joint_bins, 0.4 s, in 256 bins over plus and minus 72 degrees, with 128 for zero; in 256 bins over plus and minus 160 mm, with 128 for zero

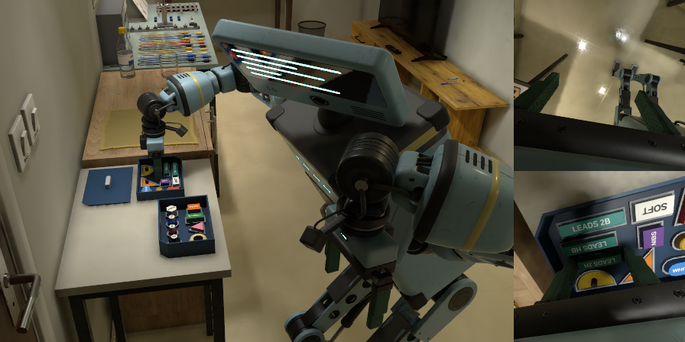R joints 109 91 -88 99 -91 80 20, 402 -574 805, 0 0 -100, 21 98 0, 68. L joints 47 116 19 128 133 -100 42, 297 362 1095, 0 0 -100, 0 -100 0, 110. Torso joints 342. Base. Camera 636 839 1641, -32 -80 -52, -93 37 0

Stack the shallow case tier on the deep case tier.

133 127 137 127 131 143 139 157 128 128 128 128 128 128 128 255 128 128 128 128
